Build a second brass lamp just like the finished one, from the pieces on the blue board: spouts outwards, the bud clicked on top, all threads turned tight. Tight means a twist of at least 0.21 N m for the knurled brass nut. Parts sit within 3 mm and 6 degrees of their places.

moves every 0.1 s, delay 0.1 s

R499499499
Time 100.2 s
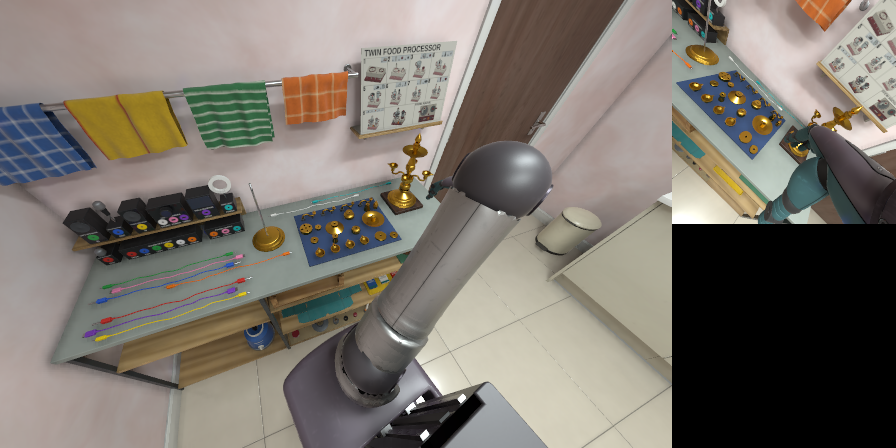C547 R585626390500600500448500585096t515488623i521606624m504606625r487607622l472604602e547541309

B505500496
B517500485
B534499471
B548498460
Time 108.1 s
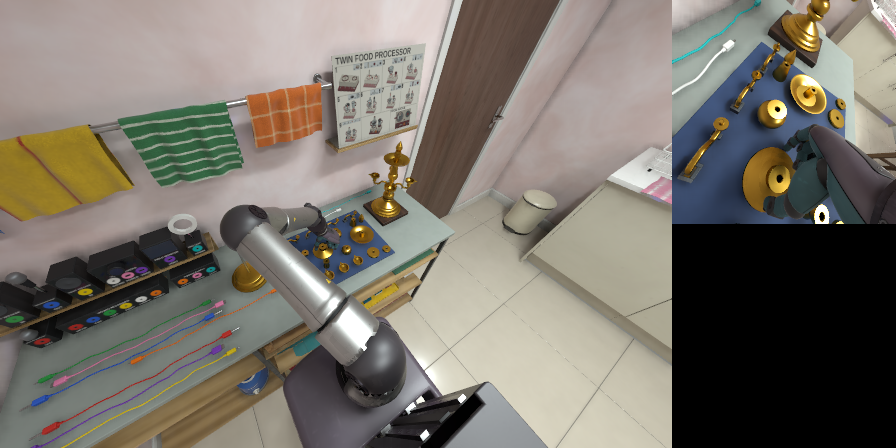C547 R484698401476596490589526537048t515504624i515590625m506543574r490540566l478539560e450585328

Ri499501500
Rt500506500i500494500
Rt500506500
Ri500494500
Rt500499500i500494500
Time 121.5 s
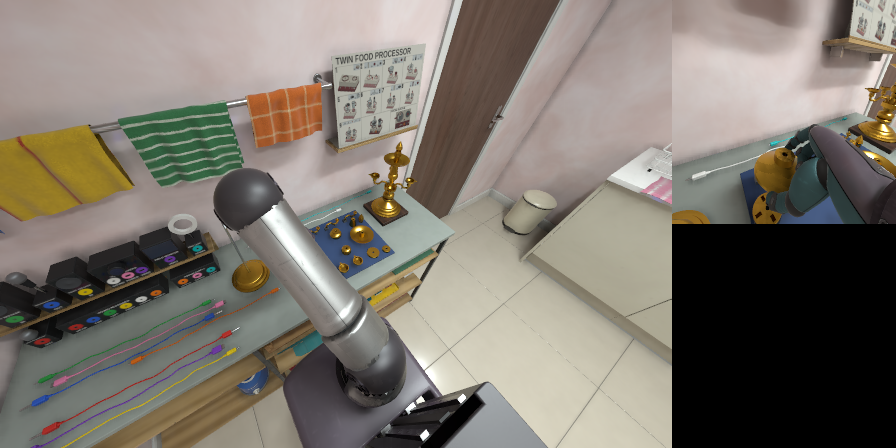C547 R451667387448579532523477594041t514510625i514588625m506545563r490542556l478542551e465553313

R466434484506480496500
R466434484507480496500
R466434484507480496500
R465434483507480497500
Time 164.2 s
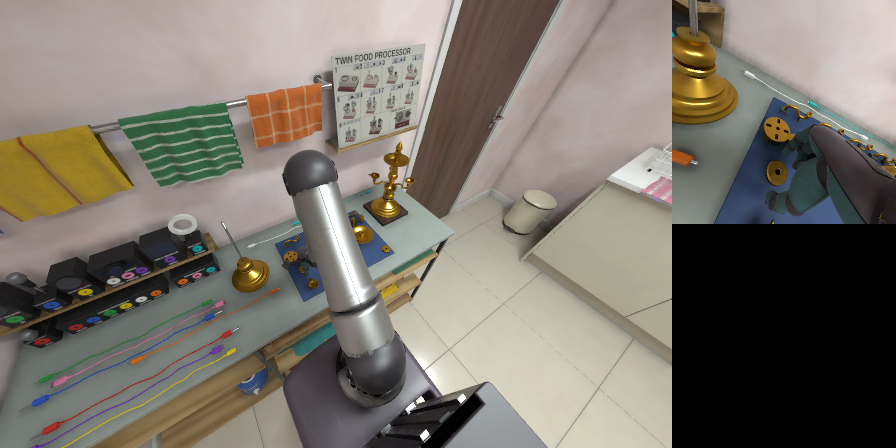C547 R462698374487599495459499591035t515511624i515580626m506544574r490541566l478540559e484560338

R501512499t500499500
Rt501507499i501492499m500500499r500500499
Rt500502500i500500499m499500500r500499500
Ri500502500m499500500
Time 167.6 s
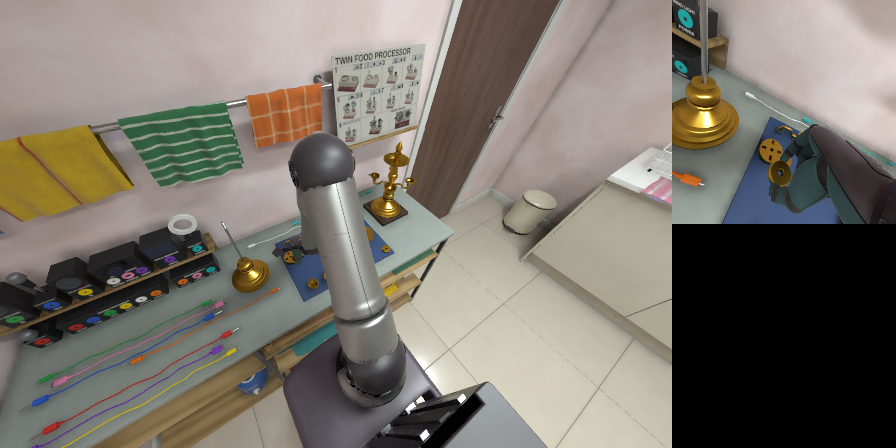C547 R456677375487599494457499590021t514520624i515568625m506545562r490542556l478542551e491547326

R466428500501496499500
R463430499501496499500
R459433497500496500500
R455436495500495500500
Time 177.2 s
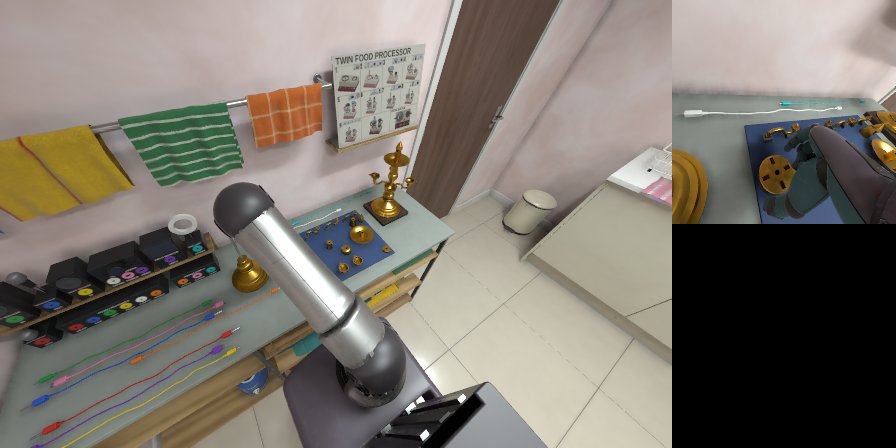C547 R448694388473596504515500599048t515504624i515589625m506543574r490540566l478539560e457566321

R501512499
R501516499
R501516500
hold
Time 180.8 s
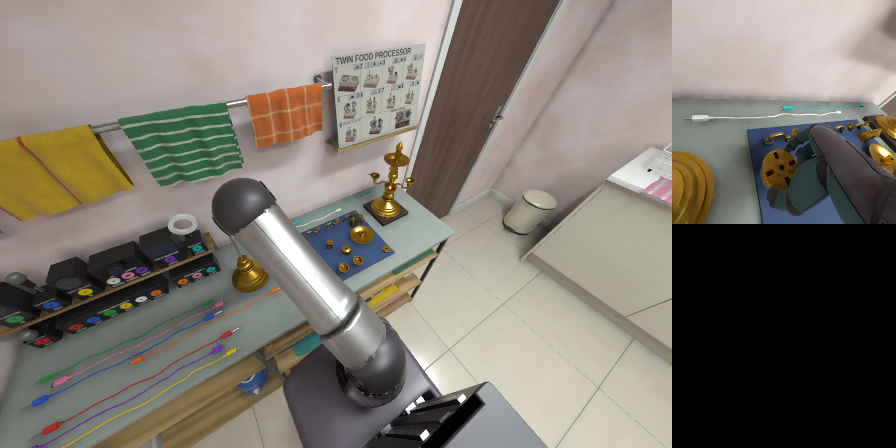C547 R446687387473596503512500599035t515514624i515583625m506545563r490543556l478542551e459562318

R476428487500485500500
R475428486500484500500
R475428486500484500500
R475428485499484500500
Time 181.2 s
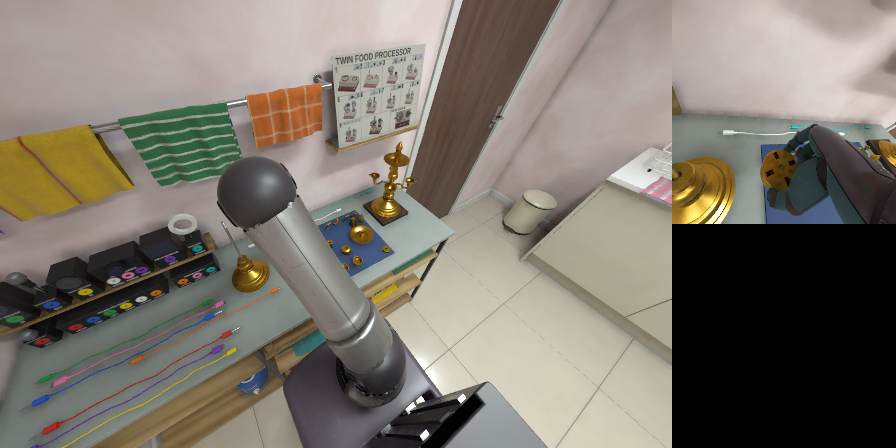C547 R438666383473596499497500600035t515514624i515583625m506545563r490543556l478542551e471547309

R475428485499484500500
R474427485499484500500
R474427486500484500500
R473428485500484500500
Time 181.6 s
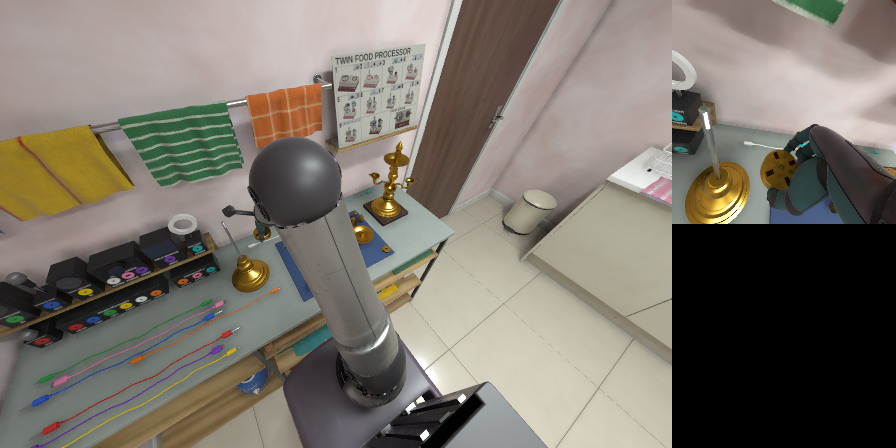C547 R430644378474596494480501598035t515514624i515583625m506545563r490543556l478542551e486536301

R471429485500483500500
R466433483500483500500
R461439482500483500500
R460456482500484500500
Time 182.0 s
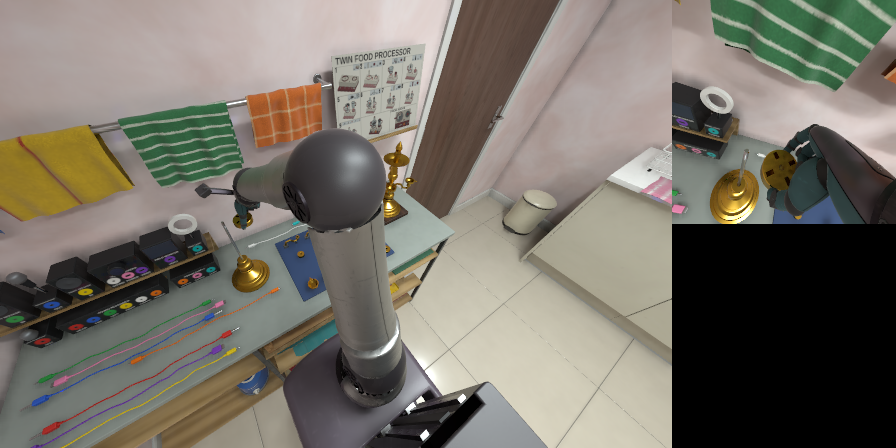C547 R420623373476596490464501593035t515514624i515583625m506545563r490543556l478542551e497532296

R462475484499487500500
R473495489
R484508493499495500500
R494510496500498500500
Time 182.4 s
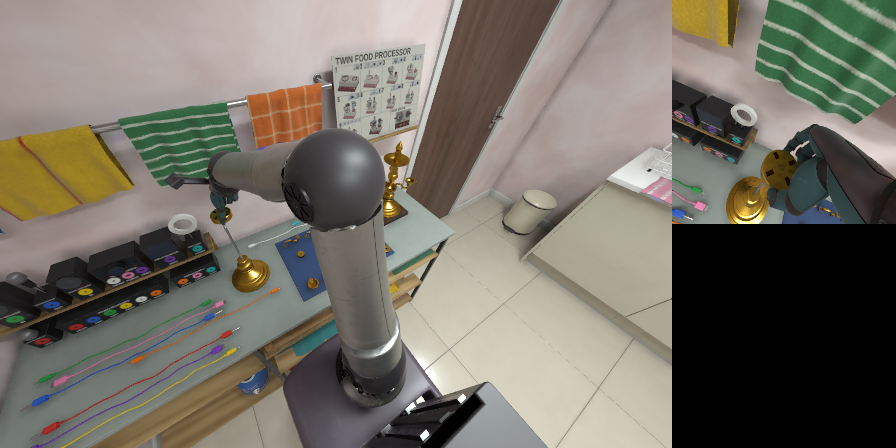C547 R409616369478597486452502588034t515514624i515583625m506545563r490543556l478542551e497532297

R499507498
hold
hold
hold
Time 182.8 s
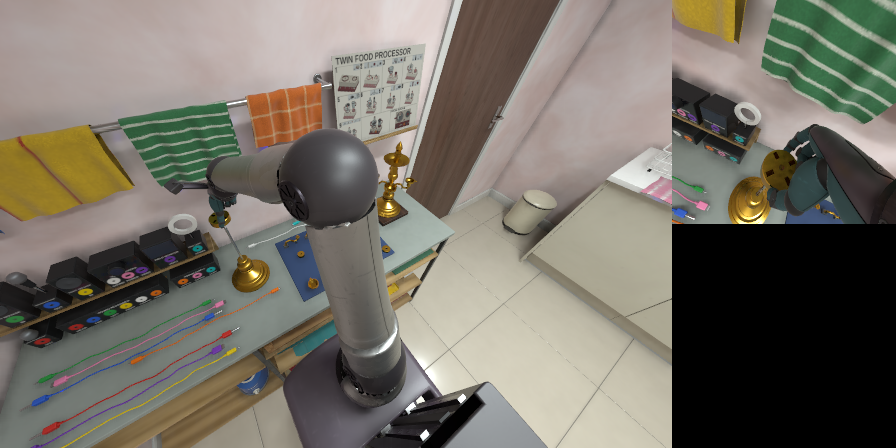C547 R408619368478597486451501587035t515514624i515583625m506545563r490543556l478542551e495533298

hold
R502499500
R502500500
R502502500
R502504500
R501505500
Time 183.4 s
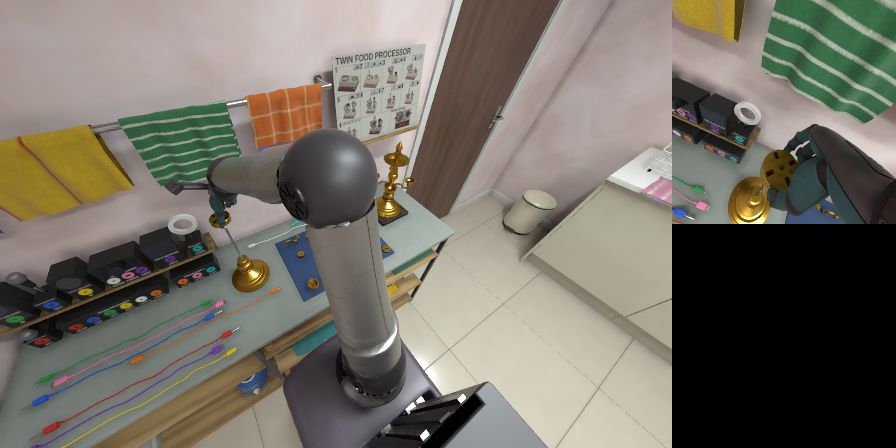C547 R408619368478597486451501587035t515514624i515583625m506545563r490543556l478542551e495533298

R501505500
R501504500
hold
hold
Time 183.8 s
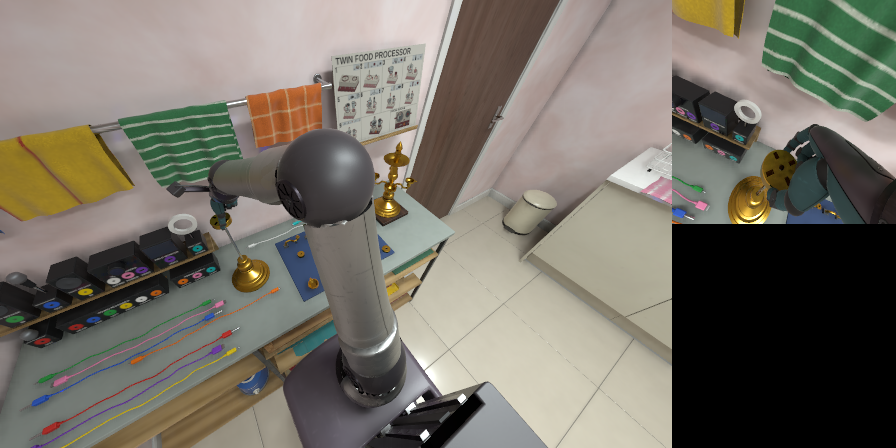C547 R408621368478597486451501587035t515514624i515583625m506545563r490543556l478542551e494533299

hold
Rt500518497i502482498
hold
R502500499
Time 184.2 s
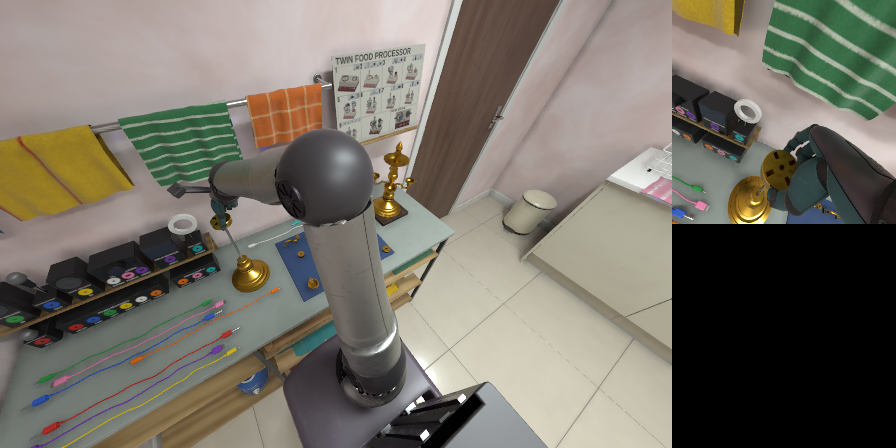C547 R408621368478597486451501587034t514515624i515583625m506545563r490543556l478542551e494533299

R502510499500500501500
R502524500
R502541500499500502500
R502555500
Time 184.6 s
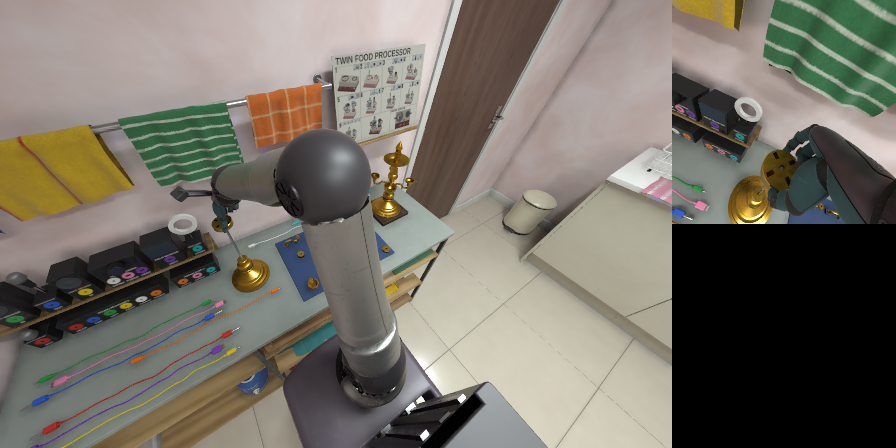C547 R408625369477596486451501587034t514515624i515583625m506545563r490543556l478542551e494533300

R502564500
R502568500
R502569499t503517498
R502568499
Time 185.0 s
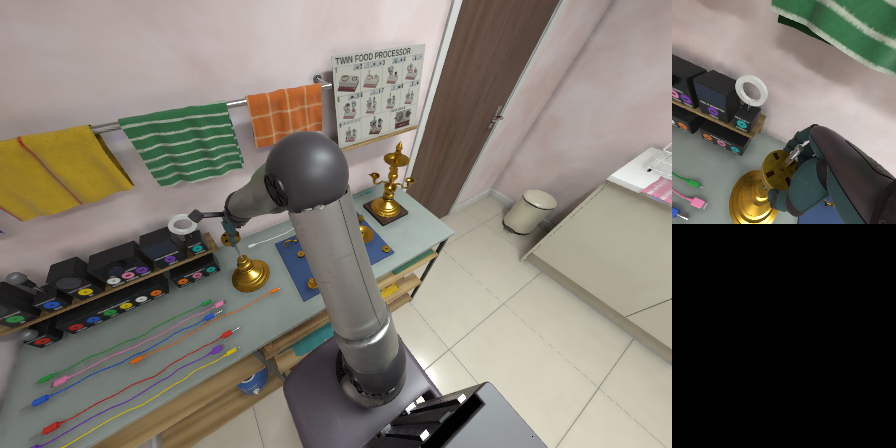C547 R408645369477596485451502587035t513514624i515583625m506545563r490543556l478542551e488538308

R502563499
R502556499t502519497i501483498
R502543499
R502530499
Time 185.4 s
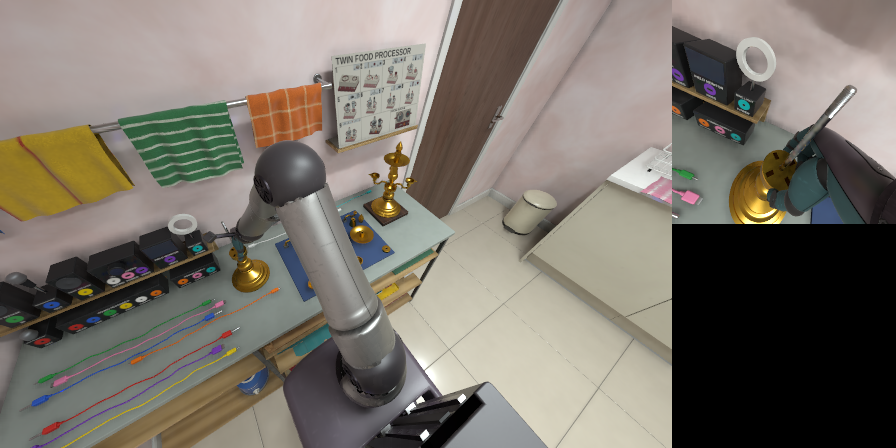C547 R408664368476596485451502587035t514514624i515583625m506545563r490543556l478542551e481546317

R502517500
hold
hold
hold
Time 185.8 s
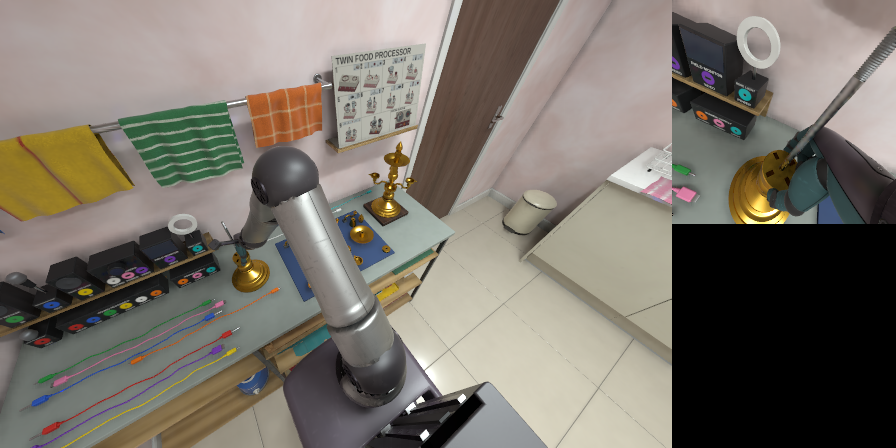C547 R408670368476596485451501587035t515514624i515583625m506545563r490543556l478542551e478550321

hold
R501500499t501509499i501491499
Rt500501500i500499500
Rt500498500i500502500
Rt500496500i500504500
Rt500491500i500507500m500499503r500499502l500499501
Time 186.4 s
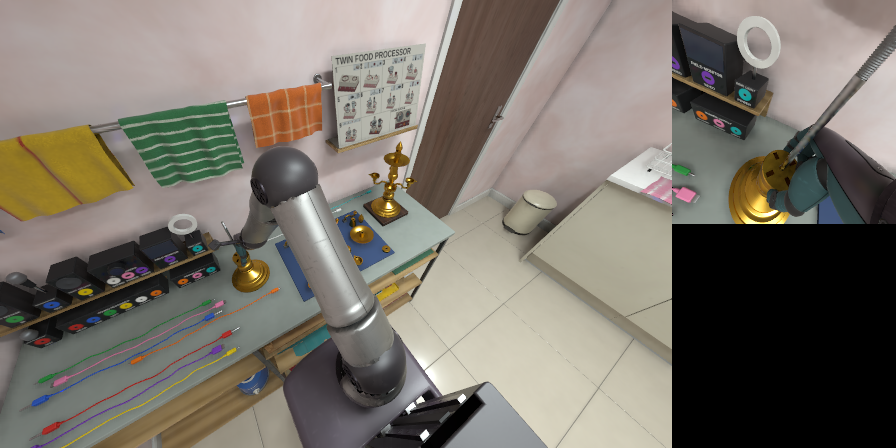C547 R408671368476596485451501587037t514512624i515584625m506545563r490543556l478542551e478550321

Ri500507500m500499506r500496504l501497503
Ri500502500r500499505l500499504
Rt501499500m500500506r500499503l500499503
Rm500500506r500501505l501499505
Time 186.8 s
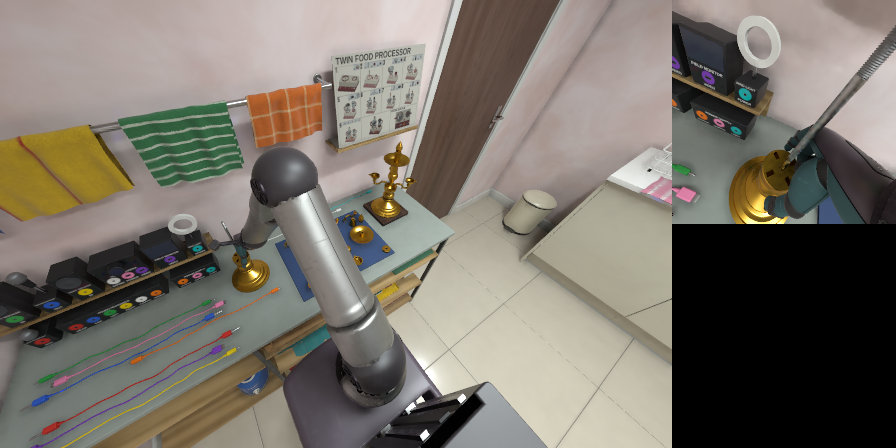C547 R408671368476596485451501587048t514504624i514591625m506543568r490540559l478540553e477550321

hold
Rl501500504
Rm500500501r500500502l500500502
hold
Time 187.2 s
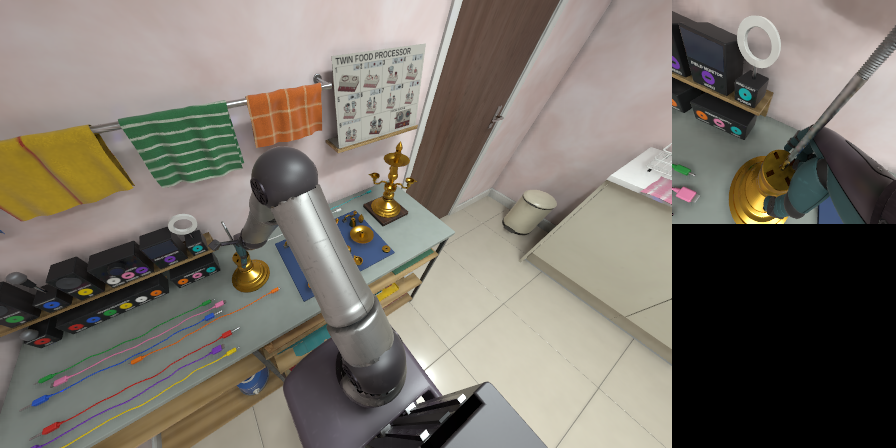C547 R408671368476596485451501587047t515504624i515590625m506543574r490541565l479539559e477550321

Rr500499501
Rr500499501
R504496502
R509492504
R517486509
R525481513
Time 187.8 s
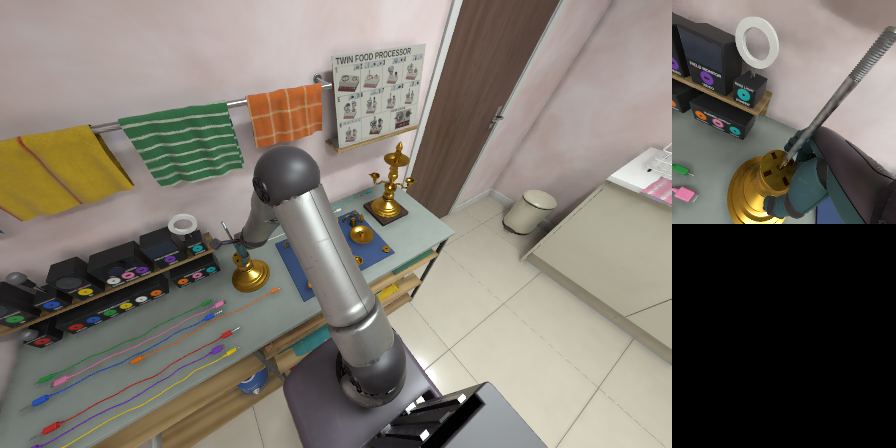C547 R410670369476596485451501587047t515504624i515590625m506543574r490540566l479539560e478550322

R527479514
R523478511
R515481506
hold
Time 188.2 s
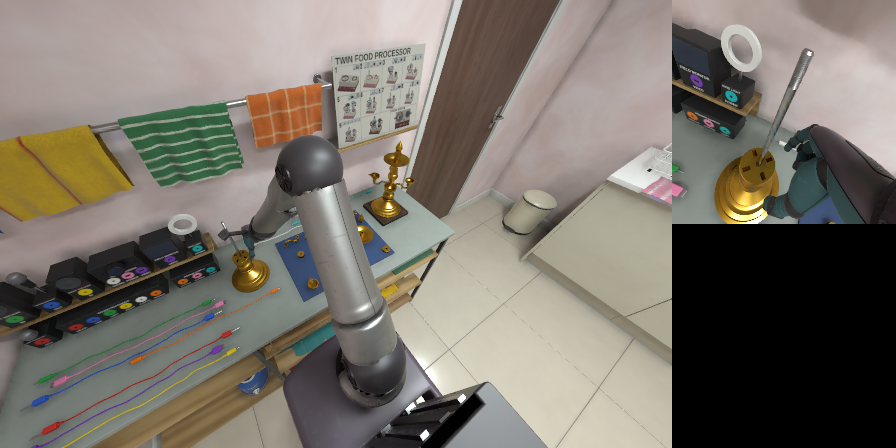C547 R416664373476596485451501587047t515504624i515590625m506543574r490540566l479539560e487546323

hold
hold
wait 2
R501499500t500498500i501502500m500500504
Rt500493500i504508500m499504522
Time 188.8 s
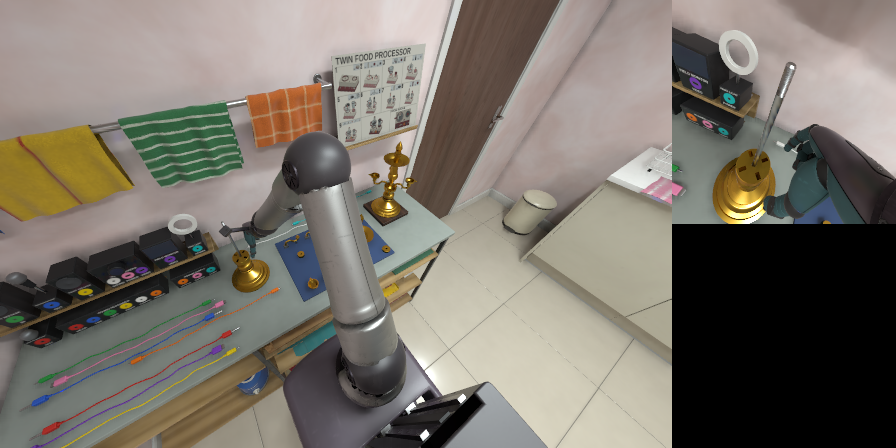C547 R417661373476596485451501587047t515504624i515590625m506543574r490540566l479539560e490545322

Rt500488500i506511501m498525543
Rt500486499i506512499m499549544
Ri506508499m500557528
Rt500495499m502537508
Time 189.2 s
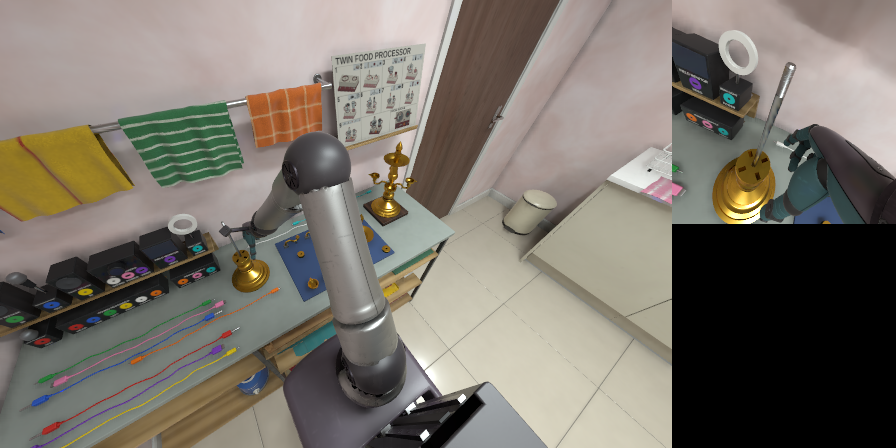C547 R417661373476596485451501587076t515492624i520601625m504565617r490540566l479539560e490545322

Rm502519500
hold
Rm500504500
R504502504t500516501i500488501m500487500
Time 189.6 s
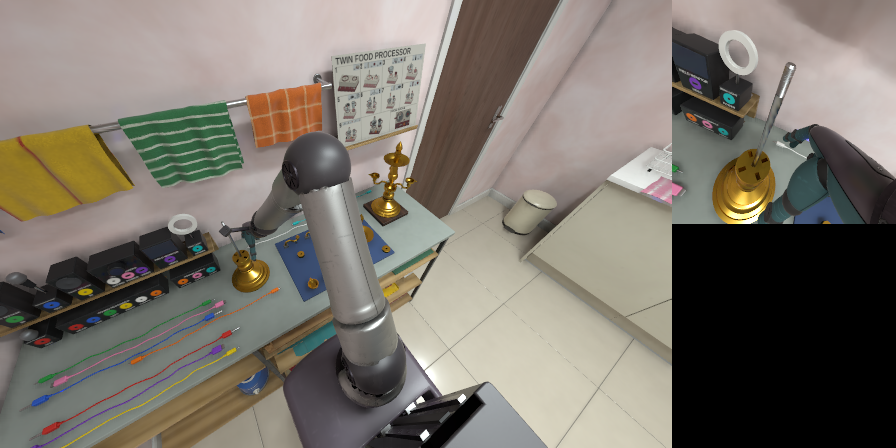C547 R417661373476596485451501587096t515488623i524606624m506605625r490540566l479539560e490545322

R510507510m500487500
R517514521501501499500t500514501i500488500m500488500
R525521531502502498500t500512500i500490500m500488500
R530527539502503497500t500514500i500488500m500488500
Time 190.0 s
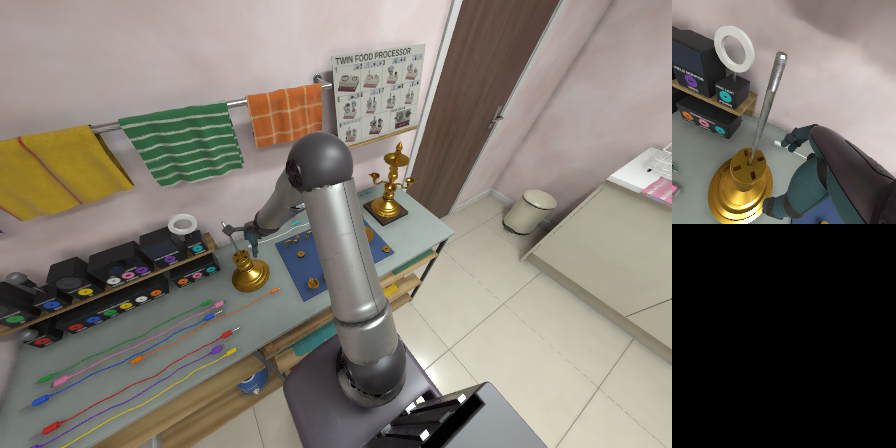C547 R420664377477596486451501587073t515504624i524592625m506592625r490540566l479539560e492547327

R535531544503503496500t500513500i500488500m500488500
R536532547503504496500t500511500i500489500m500488500
R537533547503504496500t500509500i500488500m500488500
R536534546503504496500t500509500i500488500m500488500
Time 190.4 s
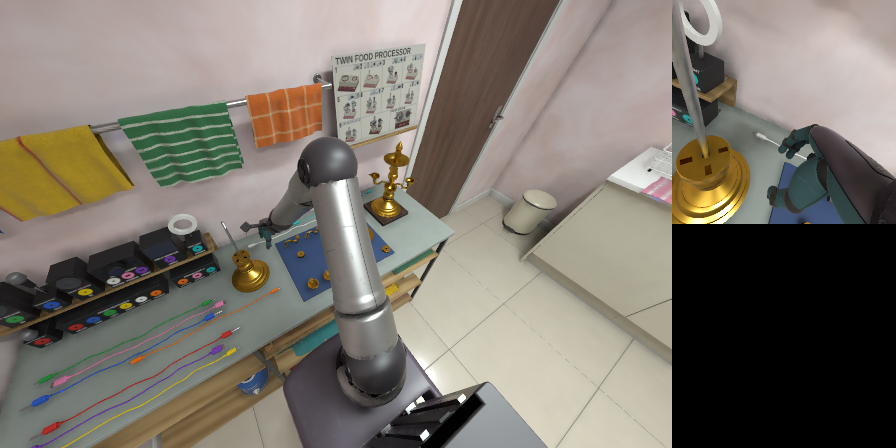C547 R428672389480597488454501589046t515518625i524579626m506578625r490540566l479539560e494553334

R535534543503503496500t500499500i500498500m500499500
R529532536t501513497i499493498m500494498r500500499l500501499
R522528526502502498500t500503500i500496500m500497500r499500500l501500500
R513522516t500503500r500500501
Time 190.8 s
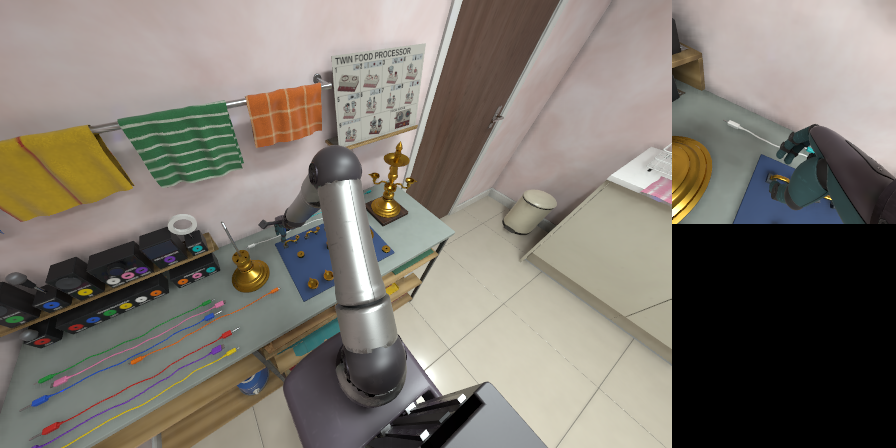C547 R440684404484598492457500590025t516528624i523568625m506568624r490540566l478539559e498564345

Rt500509498i499496499m500496499r500500499
Rt503528489i498486495m499486494r500500497l500500498
Rt500499500i500501500m500500501r500500499l500501500
Rt499489503m500504502r500500501l500500501
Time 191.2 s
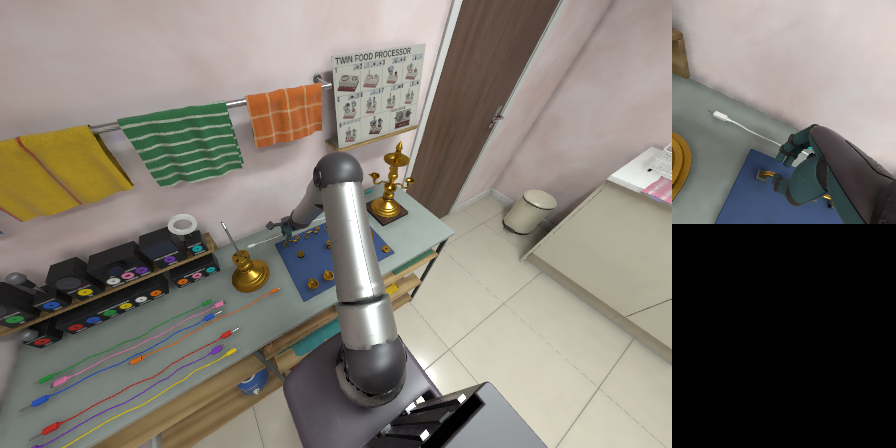C547 R442688407484598493458500591007t516539621i523561624m506561623r490540565l479539559e498566347

hold
hold
hold
hold
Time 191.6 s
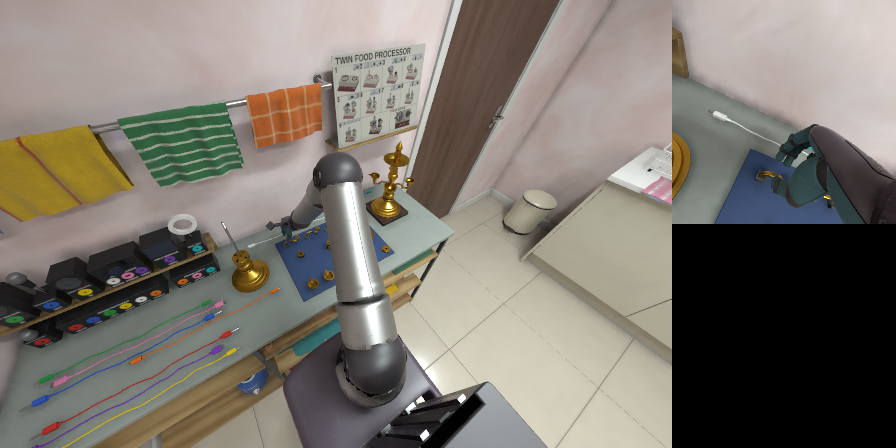C547 R442688407484598493458500591022t515528624i524565625m506565625r490540566l479539560e497566347

hold
R500499499
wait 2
R501507499500498500500
R502515500500496500500
R502519500500495500500
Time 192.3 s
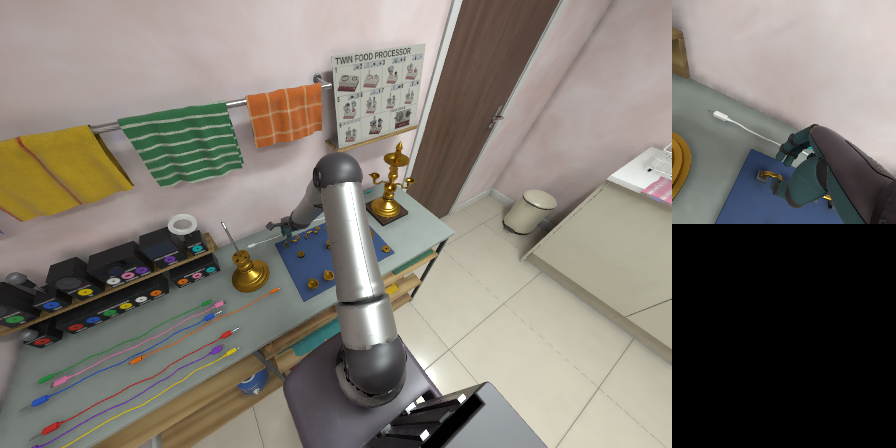C547 R442690407484599493457500590022t515528624i524566625m506565625r490540566l479539560e498568348

R502518500500496500500
R501512500
R501507499
hold
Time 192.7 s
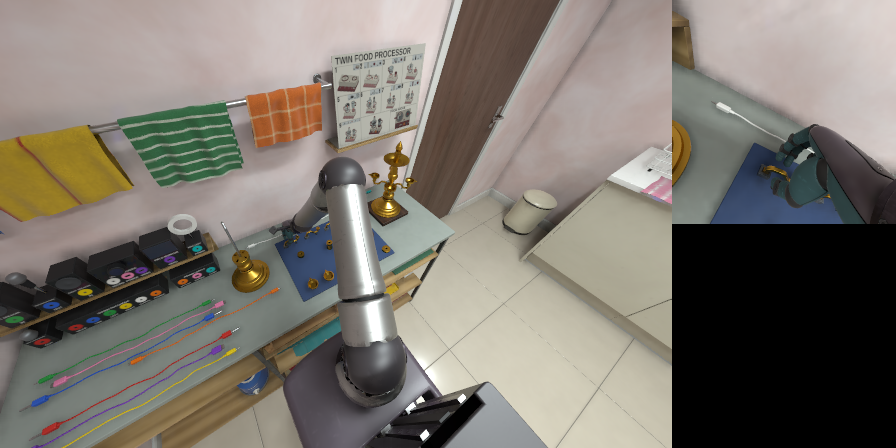C547 R442694407485599492453500589022t515528624i524566625m506565625r490540566l479539560e500571351

hold
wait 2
Rt500505500i500496500m500496500
hold
Rt500505500i500496500m500496500
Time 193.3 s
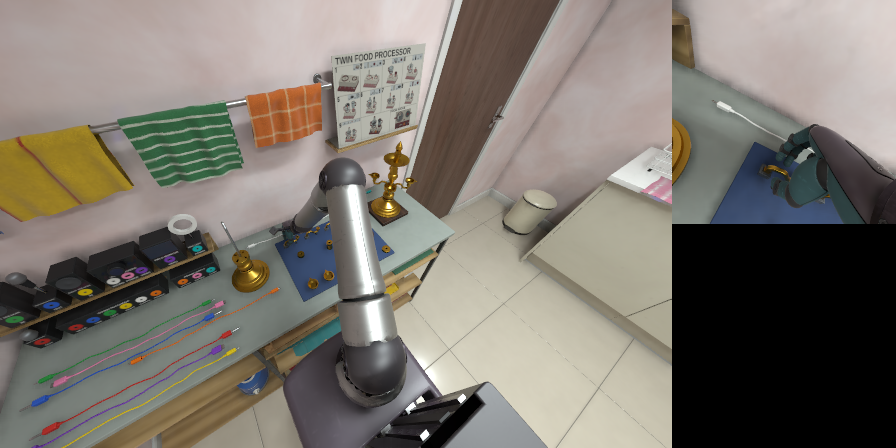C547 R442695407485599492453500588021t515529624i524565625m506564625r490540566l479539560e500572351

Rt500504500i500496500m500495500
Rt500504500i500496500
Rt500504500i500495500m500495500
Rt500504500i500495500m500495500
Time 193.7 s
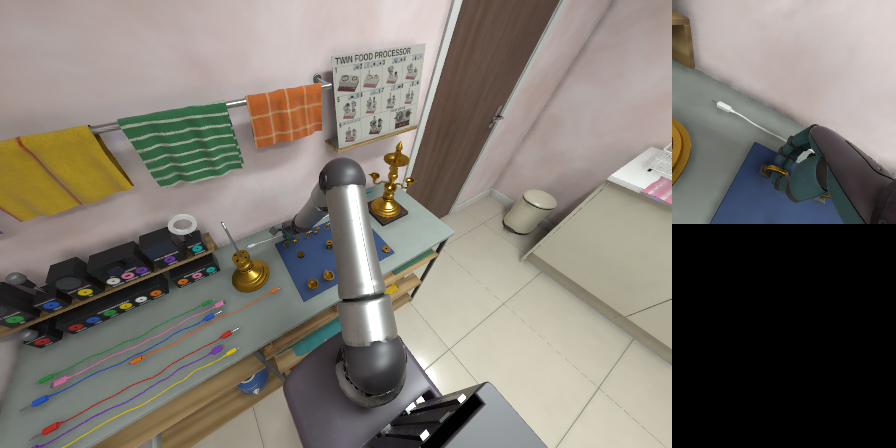C547 R442695407485599492453500588009t515535624i524559625m506558625r490540566l479539560e500572351

Rt500499500i500495500m501500500
Ri500495500m500501500
Rt500505499i500499500m500498499
Rt501511497i499498498m499495498r500500498l500501498
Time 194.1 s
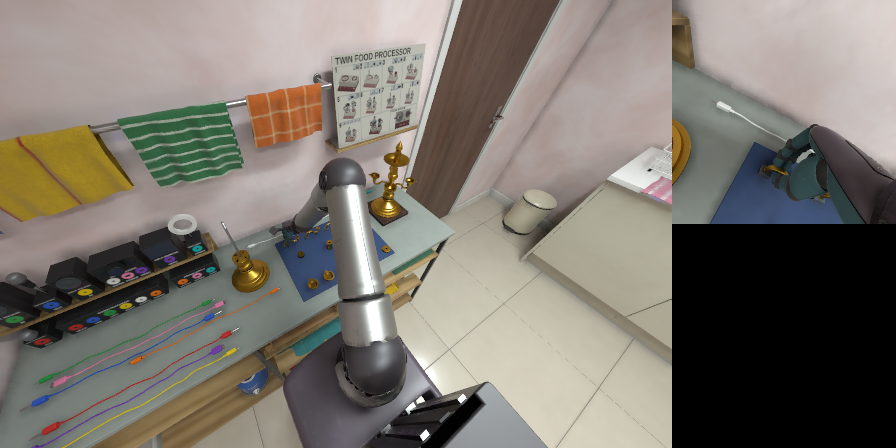C547 R442695407485599492453500588007t515534625i524555626m507557625r490540566l479539560e500572351

Rt501513496m500494498r500500497l501500497
Rt501510497i499496498l501500497
Rr500500497l501501497
Rr500500497l501500497
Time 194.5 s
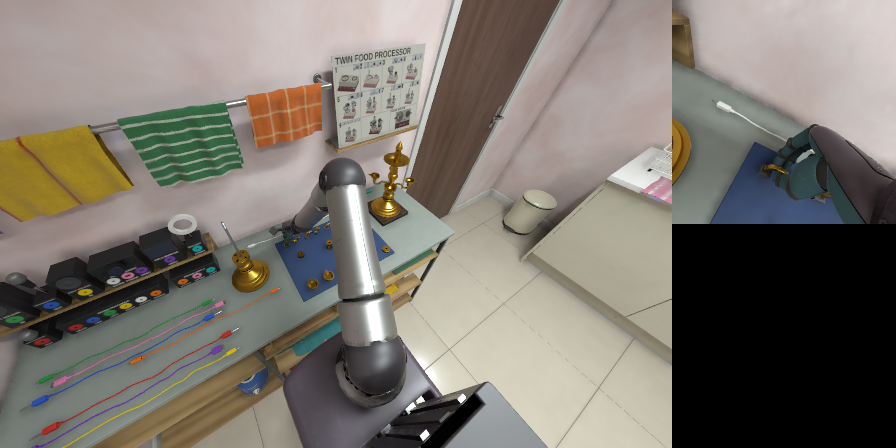C547 R442695407485599492453500588004t515537624i524556625m507556626r490540563l479539557e500572351

Rl500500498
Rr500500497l500500498
hold
Rr500501497l500501498
R500496499
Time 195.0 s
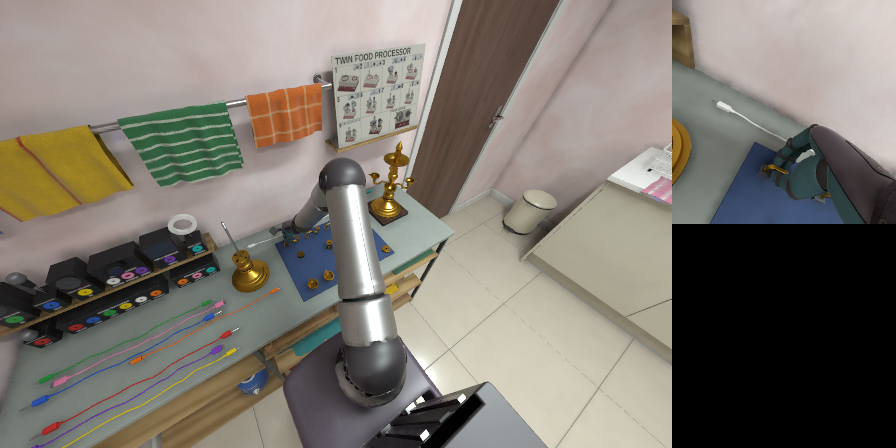C547 R442695407485599492453500588004t515537624i524556625m507556626r490540559l479540554e500572351

R500490499
R500482499r500501499l500501498
R500475499500499500500
R495468494500496500500
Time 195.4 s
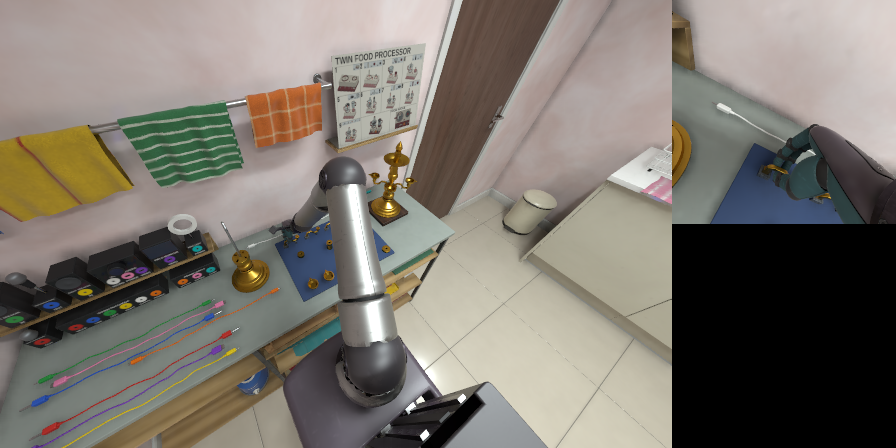C547 R442693407485599492453500588004t515537624i524556625m507556626r490541557l478541552e500571350

R486463486500490500500r499501499
R476460477500483500500
R468460471500478500500
R464461468500475500500
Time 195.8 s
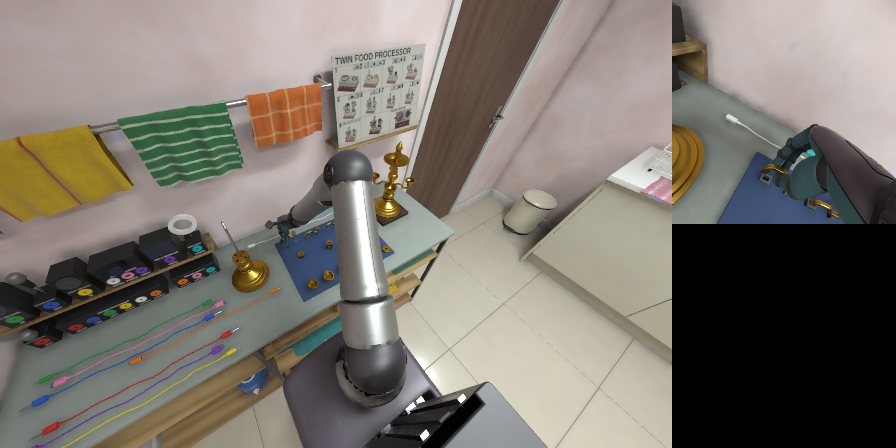C547 R439683404486599491447500585004t515537624i524556625m507556626r490542556l478541551e504565347

R462462466500474500500
R462462465500474500500
R462462465500474500500
R462462465500474501500
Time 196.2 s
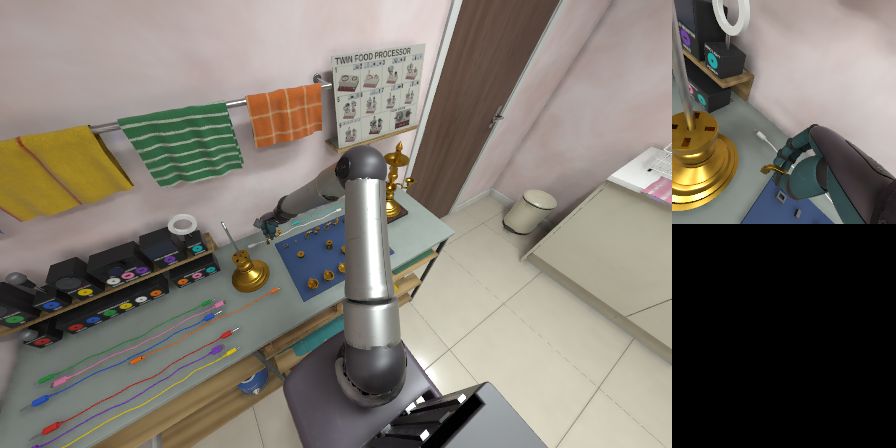C547 R428672394489599487426500568004t515537624i524556625m507556626r490542556l478541551e510562346

R462462465500474501500e510508506
R464466467500475501500
R468472470500478500500m499494497r500501499
R476485477500483500500
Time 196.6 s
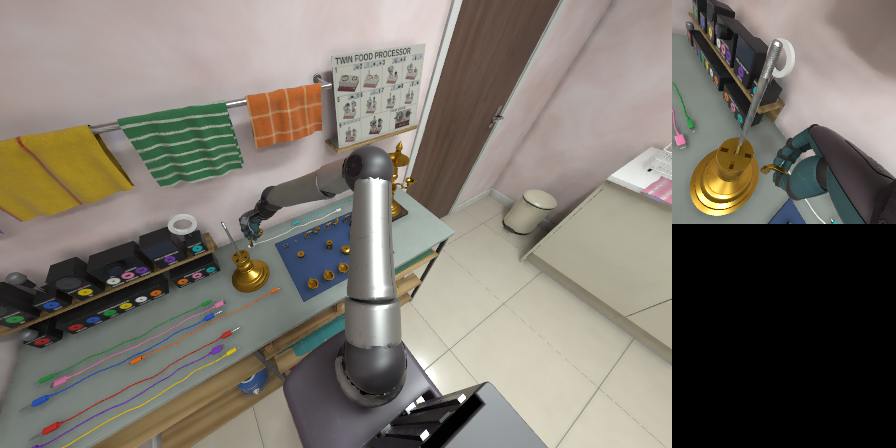C547 R416660383492599485411500545004t515537624i524556625m507556626r490542556l478541551e513563347

R484500484499489500500
R492509491
hold
hold
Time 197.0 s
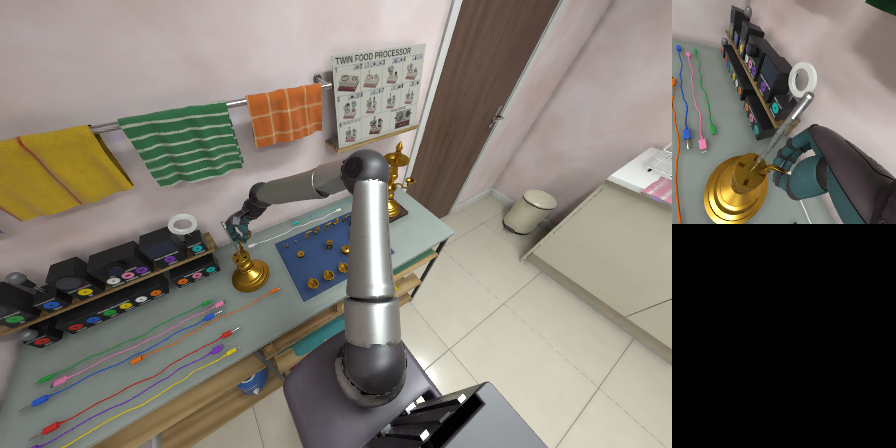C547 R410659377495599484405501531004t515537624i524556625m507556625r490543556l478541551e511567349

hold
hold
hold
R501500500502499501500
R501500500503497501500
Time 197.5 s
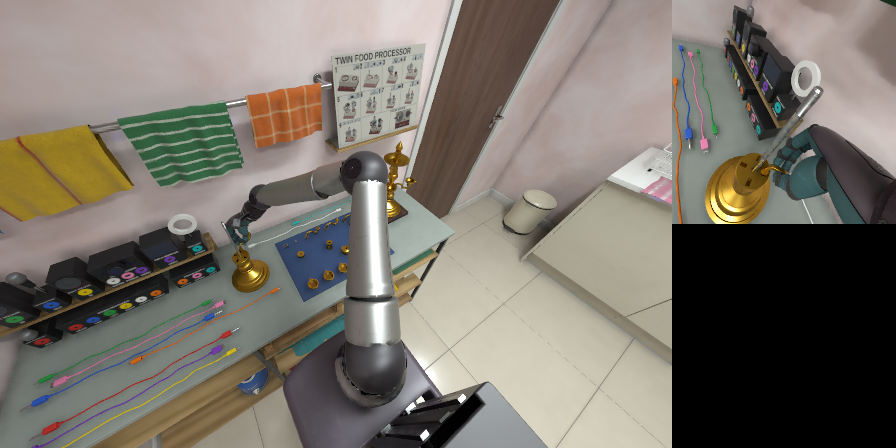C547 R409659377495598483405500531004t515537624i524556625m507556625r490543556l478541551e511567349

R501501500504496501500
R501501499504496500500
R501501499504496500500
R501500499504496500500
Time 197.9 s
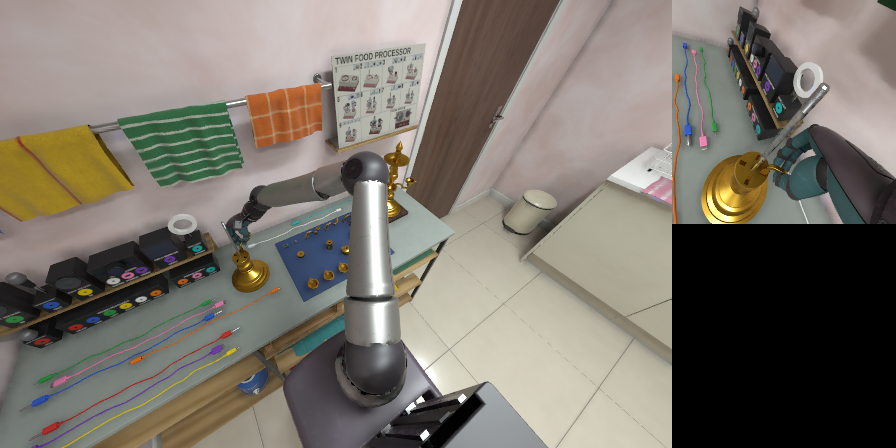C547 R409660377495599487404499527004t515537624i524556625m507556625r490543556l478541551e512568350

R501502500
R501504500
R501506500501499500500
R501506500
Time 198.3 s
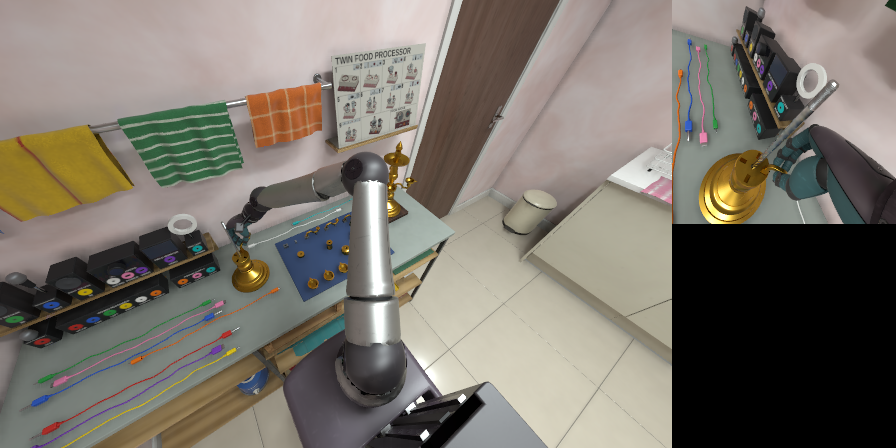C547 R409661377495599489403498524004t515537624i524556625m507556625r490543556l478541551e512568350

R501505499
hold
hold
hold
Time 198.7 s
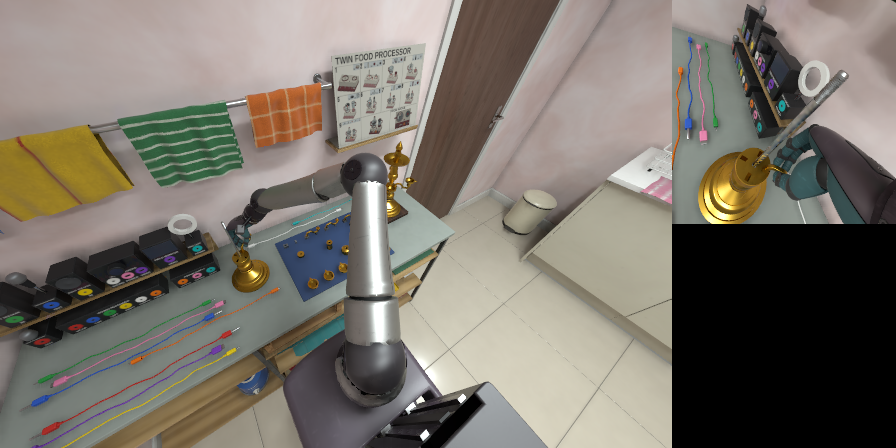C547 R409663377495599490403498524004t515537624i524556625m507556625r490543556l478541551e511569351

hold
R501503499
R501506499
R501507499
hold
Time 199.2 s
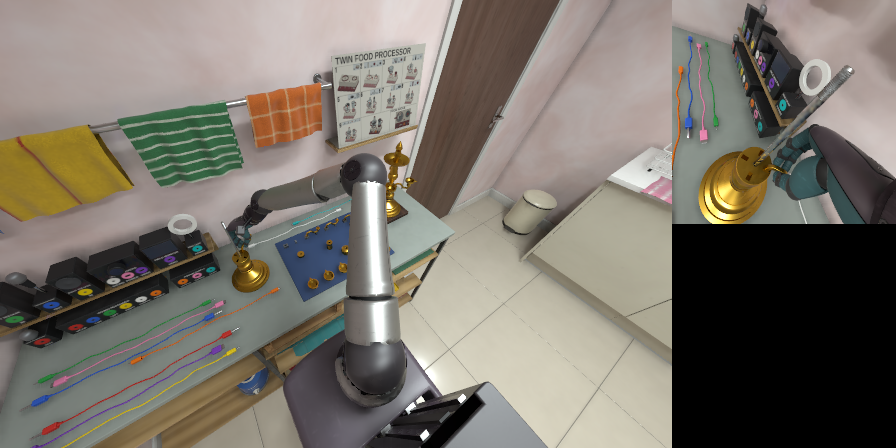C547 R410664377495599490403498524004t515537624i524556625m507556625r490543556l478541551e511569351

hold
hold
Rt500506498i499497499m499496498
Rt500502500i500499500m500498500
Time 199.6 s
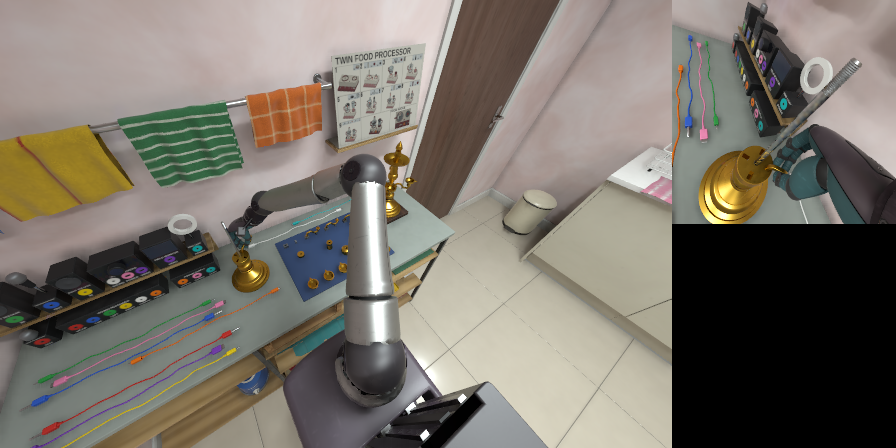C547 R410665377495599490403498524004t515537624i524556625m506556625r490543556l478541551e511570351

Rt500499500i500501500m500501500
Rt500497500i500503500m500503500
Rt500495500i500505500m500505500
Rt500490500i500510500m500510500r500498504l500500503
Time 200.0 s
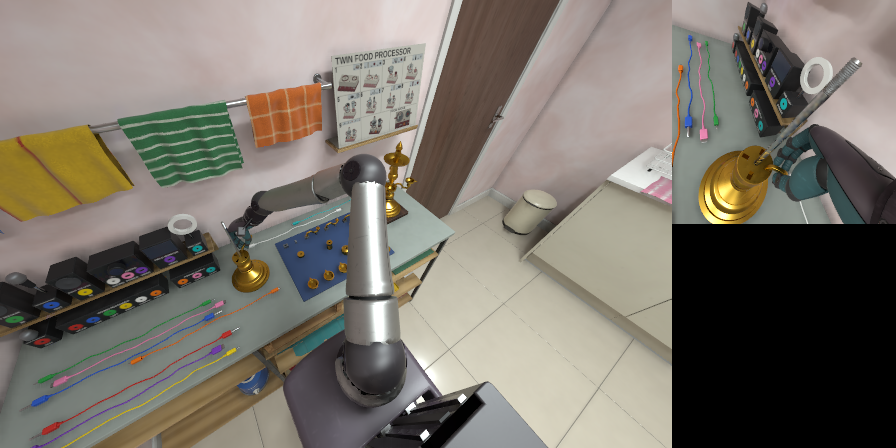C547 R410665377495599490403498524008t515534625i524558625m506558625r490543556l478541551e511570351

Rt500493500i500508500r500499504l500499503
Rt500496500m500505500r500498507l501498506
Rl500499504
Rr500500504l500500503
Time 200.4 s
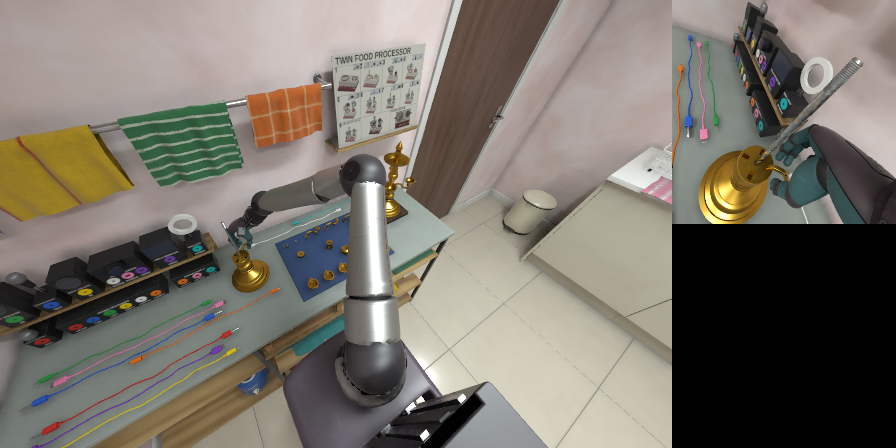C547 R410665377495599490403498524025t515527625i524566625m506566626r490541561l478540555e511570351

Rt500501500r500500502l500500502
Rr500500502
hold
Rr500500502l501500501
hold
Rl501500501
hold
R500497500
R501488500
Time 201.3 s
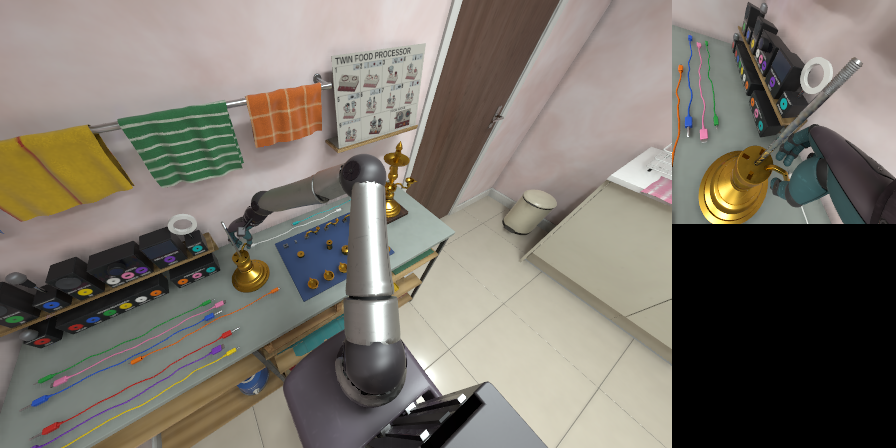C547 R410665377495599490403498524024t515528625i524566625m506566626r490541566l479539559e511570351

R502478501
R510470506500503500500
R520470512500506500500
R535483523499511500500
